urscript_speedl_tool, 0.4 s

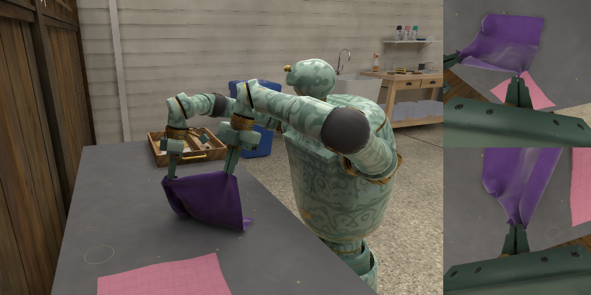R -156 400 883, -17 98 -6, 13 -4 -99, 2. L 20 346 802, -26 96 -9, 81 16 -57, 2. Base. Camera 563, 0 33 94, 100 0 0

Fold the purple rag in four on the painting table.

speedl(in_tool([-0.026, 0.056, 0.074, -0.01, -0.04, -0.23]), a=5) # right
rq_move(248) # right
speedl(in_tool([-0.057, 0.020, 0.076, -0.07, 0.09, -0.05]), a=5) # left
rq_move(248) # left
set_base([0.000, 0.000, 0.000])
